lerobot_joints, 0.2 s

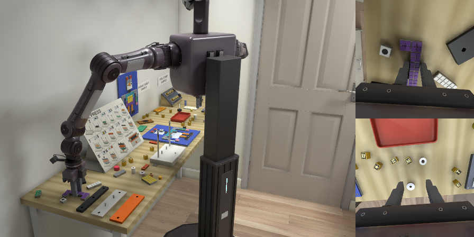R joints 73 61 -96 85 -68 -6 82, 472 -378 112, 0 0 -100, 51 -86 0, 47. L joints 80 106 -145 78 -26 13 -73, 83 649 19, 0 -1 -100, 62 -79 1, 25. Torso joints 899. Base. Camera -1095 1026 766, 74 -58 -34, -61 -79 1
{"right_j1.pos": 73.4, "right_j2.pos": 61.4, "right_j3.pos": -96.2, "right_j4.pos": 84.6, "right_j5.pos": -68.4, "right_j6.pos": -5.9, "right_j7.pos": 81.9, "right_grip.pos": 43, "left_j1.pos": 80.4, "left_j2.pos": 106.1, "left_j3.pos": -145.2, "left_j4.pos": 78.5, "left_j5.pos": -26.1, "left_j6.pos": 13.3, "left_j7.pos": -72.9, "left_grip.pos": 23, "t1.pos": 899.4, "forward.pos": 0.0, "left.pos": 0.0, "turn_left.pos": 0.0}

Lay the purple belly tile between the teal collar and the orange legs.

{"right_j1.pos": 73.4, "right_j2.pos": 61.4, "right_j3.pos": -96.2, "right_j4.pos": 84.6, "right_j5.pos": -68.4, "right_j6.pos": -5.9, "right_j7.pos": 81.9, "right_grip.pos": 43, "left_j1.pos": 80.4, "left_j2.pos": 106.1, "left_j3.pos": -145.2, "left_j4.pos": 78.5, "left_j5.pos": -26.1, "left_j6.pos": 13.3, "left_j7.pos": -72.9, "left_grip.pos": 10, "t1.pos": 899.4, "forward.pos": 0.1, "left.pos": -0.1, "turn_left.pos": 0.0}
